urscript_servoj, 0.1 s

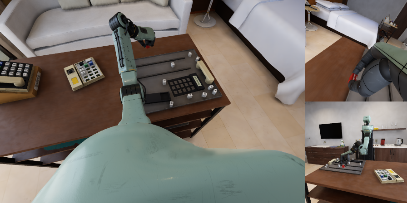R joints 8 49 73 -43 -97 75, 786 -243 906, 26 -15 -95, -7 -99 13, 7, tips 20 38 148, 21 74 150, 9 54 76, -13 52 68. Torso joints 484. Base. Head -20 60. Camera 92 -23 1447, 46 -17 -87, -35 -94 0
servoj([0.1374, 0.8486, 1.2692, -0.7580, -1.7017, 1.3118])
rq_move(240)
set_thumb([0.020, 0.038, 0.148])
set_index([0.021, 0.074, 0.150])
set_middle([0.009, 0.054, 0.076])
set_ring([-0.013, 0.052, 0.068])
set_torso([0.484])
set_base([0.000, 0.000, 0.0000])
set_head([-0.3531, 1.0550])

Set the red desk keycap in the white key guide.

servoj([0.0399, 0.8322, 1.2875, -0.7960, -1.7187, 1.3602])
rq_move(255)
set_thumb([0.021, 0.048, 0.145])
set_index([0.023, 0.063, 0.147])
set_middle([0.008, 0.054, 0.076])
set_ring([-0.013, 0.051, 0.068])
